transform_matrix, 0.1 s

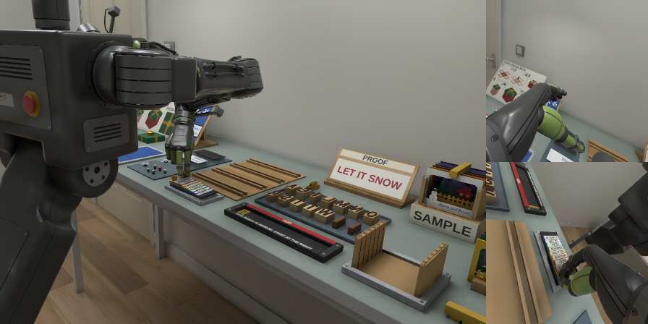R 375 -40 865, -1 -2 -100, -90 -44 2, 5, tips 16 37 124, 24 53 124, 7 61 126, -10 43 56, -22 41 51. L 495 152 1175, 51 -69 -51, -86 -43 -26, 96, tips 15 12 123, 21 -106 124, 4 -106 125, -13 -107 122, -28 -104 102. Base. Camera -461 -714 1229, 83 48 -30, 51 -86 4
right matrix: 0.444 -0.896 -0.014 0.375 -0.896 -0.444 -0.019 -0.040 0.011 0.021 -1.000 0.865; gripper: 0.005; thumb: 0.016 0.037 0.124; index: 0.024 0.053 0.124; middle: 0.007 0.061 0.126; ring: -0.010 0.043 0.056; little: -0.022 0.041 0.051
left matrix: 0.040 -0.862 0.506 0.495 -0.574 -0.434 -0.695 0.152 0.818 -0.263 -0.512 1.175; gripper: 0.096; thumb: 0.015 0.012 0.123; index: 0.021 -0.106 0.124; middle: 0.004 -0.106 0.125; ring: -0.013 -0.107 0.122; little: -0.028 -0.104 0.102
base: 0.000 0.000 0.000

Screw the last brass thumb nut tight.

right matrix: 0.450 -0.893 -0.011 0.375 -0.893 -0.450 -0.015 -0.039 0.009 0.016 -1.000 0.864; gripper: 0.000; thumb: 0.017 0.045 0.121; index: 0.024 0.056 0.124; middle: 0.006 0.051 0.121; little: -0.021 0.041 0.051
left matrix: 0.040 -0.862 0.505 0.495 -0.575 -0.433 -0.694 0.152 0.817 -0.263 -0.513 1.175
